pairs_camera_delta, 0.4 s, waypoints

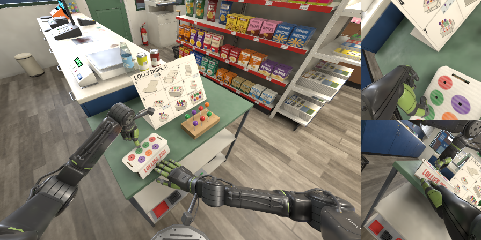R -29 274 603, -21 56 80, -76 -61 23, 30, tips 55 104 75, 27 144 97, 4 153 103, -18 145 97, -40 123 85. L -199 112 667, 16 88 44, 42 35 -84, 28, tips 16 -17 107, 16 -77 107, 6 -44 74, -10 -41 66, -22 -39 59. Base. Camera 1382, 0 -70 -72

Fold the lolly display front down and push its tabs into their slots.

R: position x=-6 y=-3 z=+5 rotation rx=-0.5 ry=+0.4 rz=-0.5 grip=-1 thumb thumb_x=+1 thumb_y=+0 thumb_z=+0 index index_x=+0 index_y=+0 index_z=+0 middle middle_x=+0 middle_y=+0 middle_z=+0 ring ring_x=+0 ring_y=+0 ring_z=+0 little little_x=-1 little_y=+0 little_z=+0 | L: position x=-2 y=+8 z=+4 rotation rx=-0.3 ry=-0.1 rz=+0.3 grip=-1 thumb thumb_x=-2 thumb_y=+0 thumb_z=+0 index index_x=+0 index_y=+0 index_z=+0 middle middle_x=+0 middle_y=+0 middle_z=+0 ring ring_x=+0 ring_y=-1 ring_z=-1 little little_x=+0 little_y=+0 little_z=+0 | base forward=+0 left=+0 turn_left=+0.0
